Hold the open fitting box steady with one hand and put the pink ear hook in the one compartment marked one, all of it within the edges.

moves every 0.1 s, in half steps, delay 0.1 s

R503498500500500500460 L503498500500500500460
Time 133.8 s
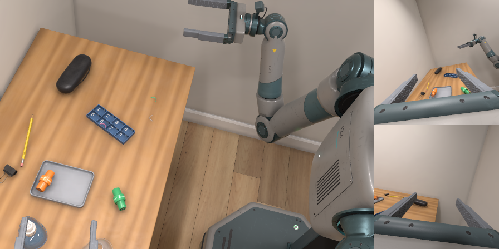C557 R527739494401507511511501599128e612806446 L459735329494507600599513505128e539770258

R498500497500498500460 L503500508500498500460
R490504490500496497460 L506502518499496498460
R474510479502490493460 L511508542495490496460
R460516467504482489460 L515516564492484493460
R446522455506476485470 L522522589491478492469
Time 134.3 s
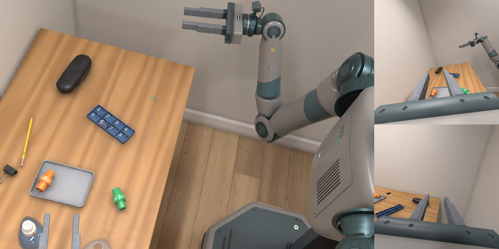C557 R523740491401510506506499600036e611805448 L461737335489510599599512510036e541772258

R435526446510472483500 L525530606489474488500e528540524
R427528440510468480500 L526530615487472490500e523540530
R425532436510466480500 L529532618487472490500e518536537
R425532436509466478500 L530532620487470490500e509532546
R426532435509466478500 L530530617489470488500e504530559
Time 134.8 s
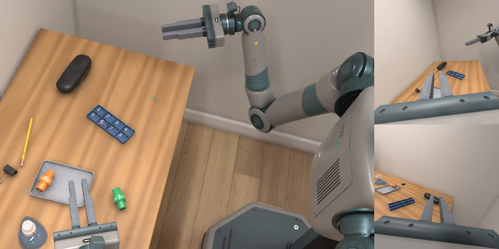C557 R508746480404523486484493599017e606802454 L465744358472520594596506527017e546779263

R426530435509466478500 L530530617488470487500e499532578
R428530437510468480500 L530532617488470487500e496532598
R428530437510468480500 L530532617486470488500e496532615
R429530438510468480500 L529532616487470490500e499530628
R429530438509466478500 L528530614487470490500e504524639
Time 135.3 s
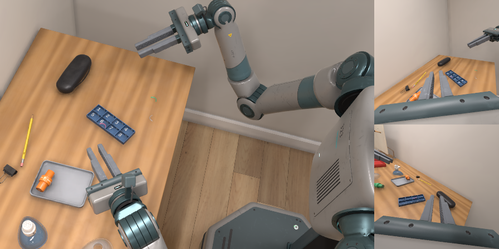C557 R490754464417541464457491590017e592792462 L472752387453533582587500550017e546788286

R429530438509466478500 L528532614486470488500
R439524446507470482500e432454506 L526526598487474490500
R454518459506478488500 L521520574491480492500
R469512468506484491500 L517512552494484495500
R474510472504488492500 L514510542495486496500e495492544
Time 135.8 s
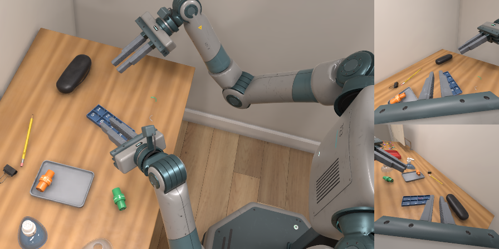C557 R477760454432553450438493578017e579784464 L477758407442543569576499565017e548791312

R475510474504488492500 L516506545495488496500e446458488
R475512476504488492500 L514510545495490496500e387408429
R476516475504488492500 L510516540495490494500e352362406
R478520477504490492500 L508524534495490494500e356338421
R480522477502488493500 L507528532495490494500e380340457
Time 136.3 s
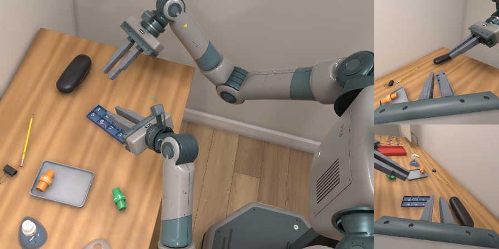C557 R471763449439558446431495572017e574780464 L480760417437547562570499571017e533778306

R482524479502488493500 L507530532495490494500e410358493
R482542476504486492500 L504548535494488492500e428370521
R482564473506484491500 L498566537493486490500e444384539
R486574475506484491500 L490578527492488493500e458400541
R490570480506486491500 L488576517494490495500e472424536
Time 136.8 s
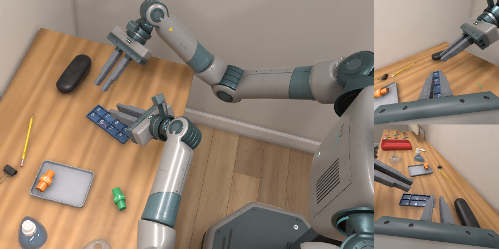C557 R466775444451564441423499563017e569777463 L480773426433553553562500579017e511743307

R496552485505490494500 L489560506496494495500e481444524
R499534488 L492540503e489462518
R501516494502496499500 L496520498498498497500e493478508
Le498492504
R502500499
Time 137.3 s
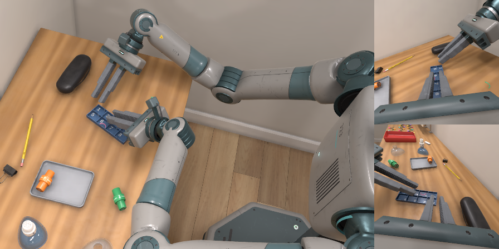C557 R466783442456567440419500559017e569777462 L478782427433555550559500580017e509736310

L502498499
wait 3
R503496498
R504494495 L503496498
hold
hold
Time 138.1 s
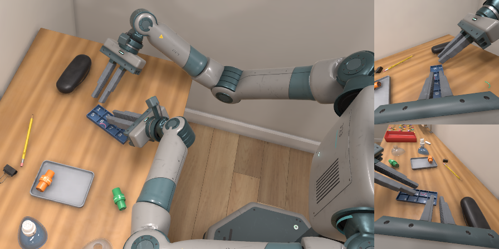C557 R466783442456567440419500559017e569777462 L478782427433556549559500581017e509735311

hold
R496502491 L499500498
R487506482 L494502499e498496501
R477512470 L490508500e497490502
R471514462 L485510504e498490507
R471518462 L484512505e498490507
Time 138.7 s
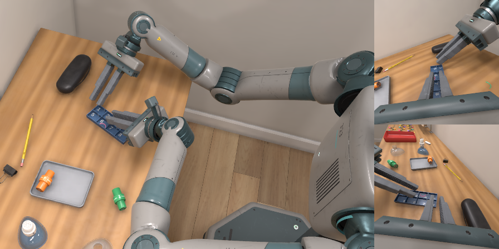C557 R463784438456567440419500559017e567776459 L476783427433556549559500581017e509734311

R477520470 L485512506501500502500e499492508
R487522480 L484512505e498488507
R494520489 L485512506e497486510
R500518497 L485510504e498488507
R502514499 L491508502e498492504
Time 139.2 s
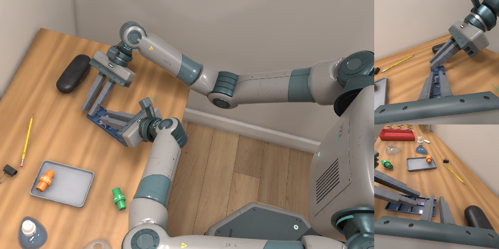C557 R459789433456567440419500559017e566777456 L473786429433555549559500581017e508731313

hold
R502502499 L499500498
hold
hold
hold
R502498499500502500497
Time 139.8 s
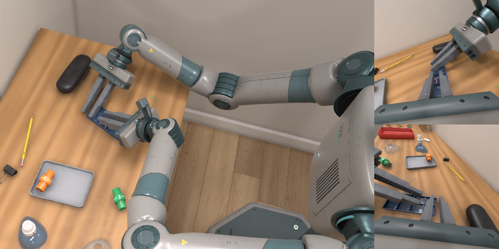C557 R459791433456567440419500559017e566777456 L471787429433555549559500581017e508731314

R502498499500500500496
R503498498500500500497
hold
R502496499500500500497
hold
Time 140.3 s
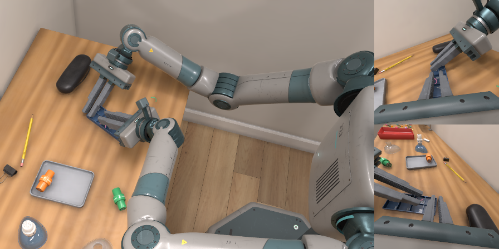C557 R459791433456567440419500559007e566777456 L471787429433555549559500581017e508731314

R502498499500500500497
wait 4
R500500497
R500502497
hold
L502498499
hold
hold
L503506500499500496500
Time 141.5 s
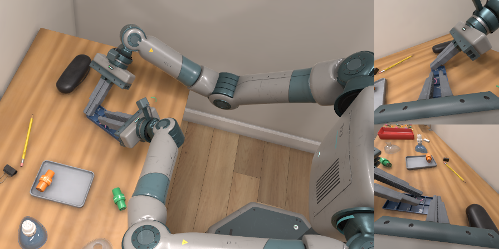C557 R459791433456567440419500559001e566777456 L471787429433555549559500581017e508731314

L501512502497500492500
L501516502
L500514500498500497500
L502514499
L500512497
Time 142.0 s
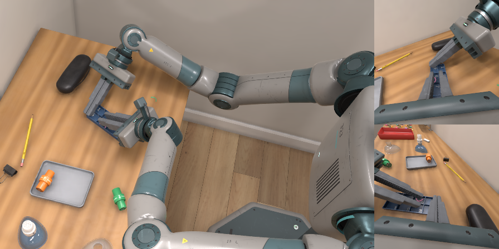C557 R459791433456567440419500559001e566777456 L471790430434558548559500581017e508731315

L500508497
L500504497
L498500501
L497498502
L494498505
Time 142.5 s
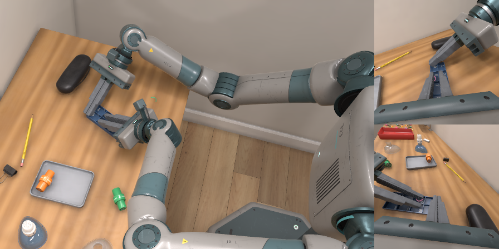C557 R459791433456567440419500559001e566777456 L471792430435558548559500581017e509733315

L494498505501500502500
L494498505
L495498504
hold
hold
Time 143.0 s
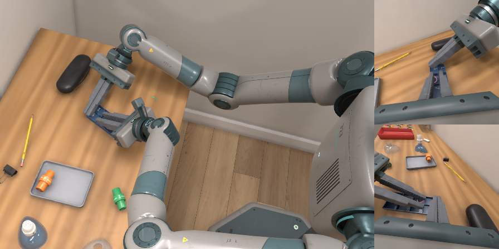C557 R459791433456567440419500559001e566777456 L470792431434558549559500581017e509733316

L501498502
L502498503
L506498505
L506498505
L508498507
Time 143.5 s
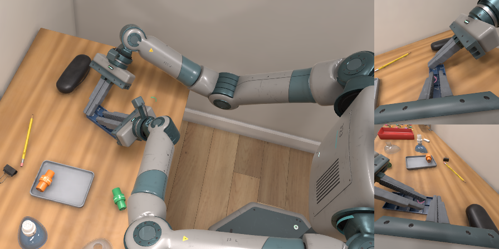C557 R459791433456567440419500559001e566777456 L470792432434558549559500581017e509733317

L508498507e501498512
Le500496507
hold
L503496500
L502494499
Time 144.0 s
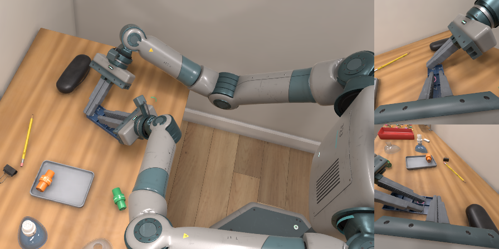C557 R459791433456567440419500559001e566777456 L471792433434558548559500581017e509733318

L502486499
L499482498
L499478498
L500480497
hold
